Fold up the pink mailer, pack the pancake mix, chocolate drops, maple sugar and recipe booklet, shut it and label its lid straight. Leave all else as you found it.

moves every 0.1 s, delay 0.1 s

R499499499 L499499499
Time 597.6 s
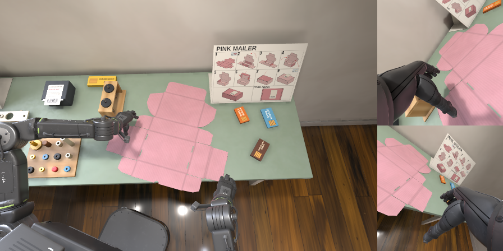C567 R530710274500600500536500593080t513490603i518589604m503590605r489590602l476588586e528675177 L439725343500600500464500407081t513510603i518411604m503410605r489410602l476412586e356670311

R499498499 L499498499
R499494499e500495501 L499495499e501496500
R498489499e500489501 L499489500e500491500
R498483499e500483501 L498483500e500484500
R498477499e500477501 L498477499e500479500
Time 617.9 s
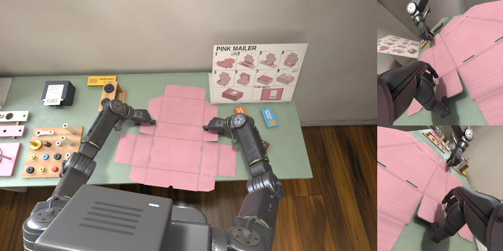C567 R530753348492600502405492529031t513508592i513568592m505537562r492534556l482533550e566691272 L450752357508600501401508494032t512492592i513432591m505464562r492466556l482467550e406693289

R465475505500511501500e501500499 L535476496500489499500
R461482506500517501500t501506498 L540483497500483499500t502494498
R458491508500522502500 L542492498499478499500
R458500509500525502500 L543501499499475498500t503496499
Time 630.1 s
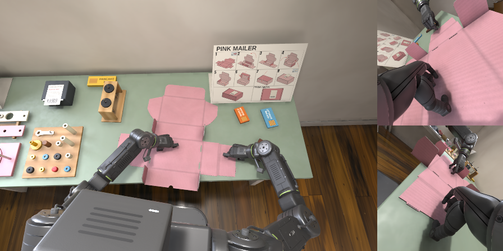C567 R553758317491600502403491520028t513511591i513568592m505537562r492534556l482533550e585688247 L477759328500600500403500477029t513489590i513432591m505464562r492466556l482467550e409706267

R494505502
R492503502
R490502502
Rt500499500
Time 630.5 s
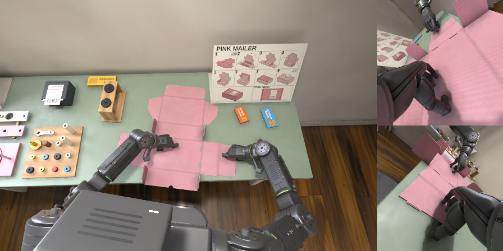C567 R552760317492600502402491520028t513511591i513568592m505537562r492534556l482533550e584689247 L477759328500600501403500477029t513489591i513432591m505464562r492466556l482467550e409706267

R493501501 Lt498499500
R495500501
R495497501
R496493501t501502500
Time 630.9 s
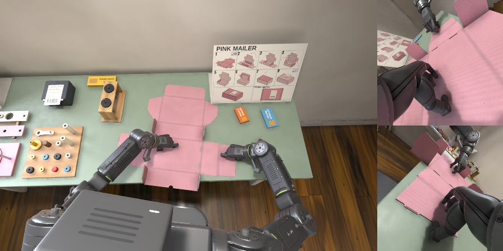C567 R551760317492600502402492520030t512509591i513568592m505537562r492534556l482533550e584689247 L477759328500600501403500477029t513489591i513432591m505464562r492466556l482467550e409707267

R495488501
R494481501t501503499
R491476502
R486472502t500504498
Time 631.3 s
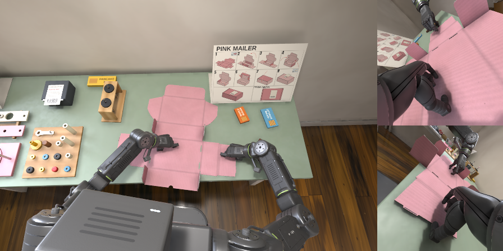C567 R550757317492600502402491520031t513508592i513568592m505537562r492534556l482533550e585688247 L477759329500600501403500477028t513489591i513433591m505464562r492466556l482467550e409707267

R480470503t500505498
R475471503
R473474503t500506497 Li500500501
R482479502501500504500
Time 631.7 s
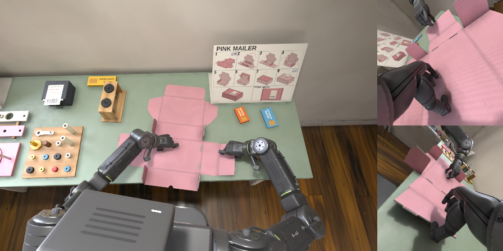C567 R547748317492600502402492521031t513508592i513568592m505537562r492534556l482533550e588685246 L477759329500600501403500477028t513489591i513433591m505464562r492466556l482467550e409706267

R497486500501500507500t500506498
R518502498502500512500
R534517497503500515500t500499500 Li500500502
R536536496503500518500t500497501
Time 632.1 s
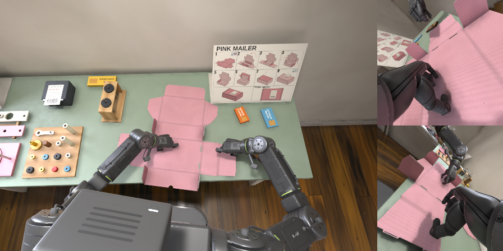C567 R545743318485599503403484520024t513515589i513568592m505537562r492534556l482533550e589685245 L477760328500600500403501477028t513488590i513432591m505464562r492466556l482467550e409707267

R528545498504500518500t500496501 Li500501502
R510539499503500515500
R493523501503500511500 Lt499500500
R479497502
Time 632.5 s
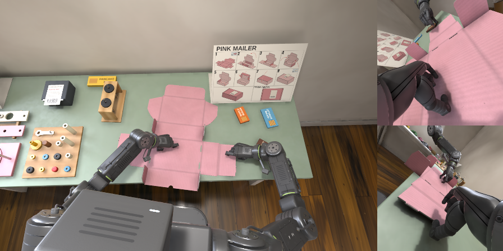C567 R553754317468595506407467519028t513512590i513568592m505537562r492534556l482533550e584690246 L477760329500600501403501477028t513488590i513432591m505464562r492466556l482467550e409707267

R472476503e507496493 Lt499501500
R465461504
R459455505
R452455506499501498500
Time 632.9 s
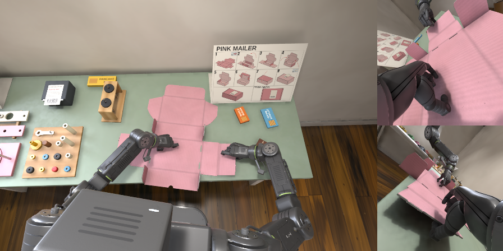C567 R546750318464593508409463519028t513511590i513568592m505537562r492534556l482533550e583691245 L477760329500600501403501477028t513489590i513433591m505464562r492466556l482467550e409707267

R447457507498503495500
R444464507498505492500 Li499499502
R443471508497508490500
R445479508497509489500
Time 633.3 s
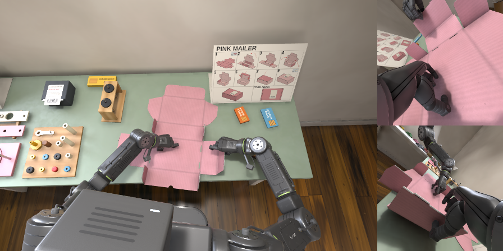C567 R531737319469595507408468521029t513511591i513568592m505537562r492534556l482533550e586688245 L477759329500600501403500477028t513489590i513433591m505464562r492466556l482467550e409707267

R448485508497510489500 Lt500500501
R451491508497510490500t501504499
R456496508497510492500t501505499
R470497506498507494500 Li499498502
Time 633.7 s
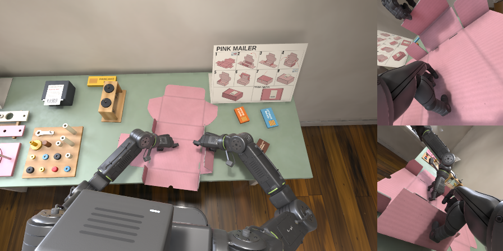C567 R516731322482598506407481531030t512510591i513568592m505537562r492534556l482533550e584689251 L477759329500600501403500477028t513489591i513433591m505464562r492466556l482467550e409707267

R486498503499504497500 Lt499501501
R510495499500499500500
R530493496500496502500
R545492494500494502500t500499500
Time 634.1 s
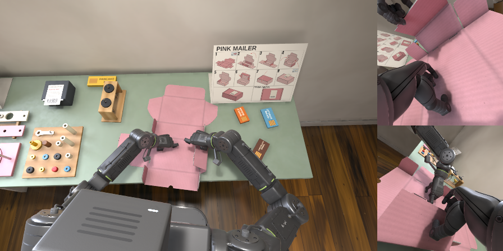C567 R509730323487599505408486536027t513512590i513568592m505537562r492534556l482533550e581690255 L477759328501600500403501477028t513488591i513432591m505464562r492466556l482467550e409707267

R550491494500493501500 Lt499501500
R546486495500493500500
R538480496500495498500 Lt499502500
R525482497
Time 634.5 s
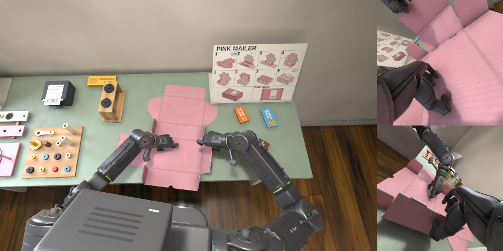C567 R523727321485599505406484530028t513511590i513568592m505537562r492534556l482533550e588684250 L477759329501600501403501477028t513489590i513433591m505464562r492466556l482467550e409707267

hold
R504495500499499499500
hold
hold
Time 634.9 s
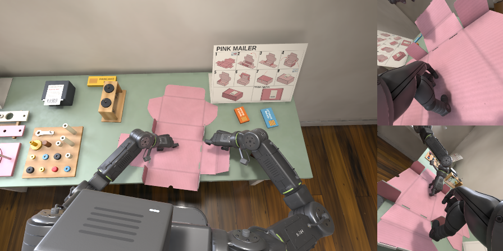C567 R530723320487599504405486528028t513511590i513568592m505537562r492534556l482533550e592680249 L477759329501600501403501477028t513489590i513433591m505464562r492466556l482467550e409707267

Li499497502
hold
Rt501498503i500503504m500500504r500500501 Lt500501501
Rt503493510i501509511m499501518r500498510l501499503
Rt500486513i502517512m499519535r499507532l501500521
